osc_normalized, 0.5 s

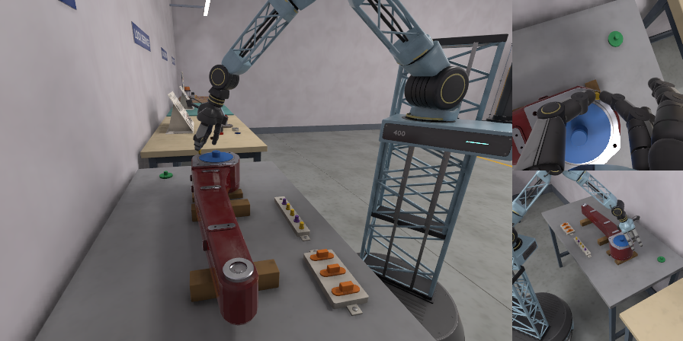R 527 -688 186, 15 -39 -91, -87 -49 6, 5, tips 0 -16 175, 30 95 176, 0 13 177, -30 95 177. Camera 1149 125 441, -72 -60 -34, -64 76 1

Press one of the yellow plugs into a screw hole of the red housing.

[-0.003, 0.001, -0.041, 0.000, 0.000, 0.000, 1.00, 0.000, 0.000, 0.000, 0.000, 0.000, 0.000, 0.000, 0.000, 0.000, 0.000, 0.000, 0.000]
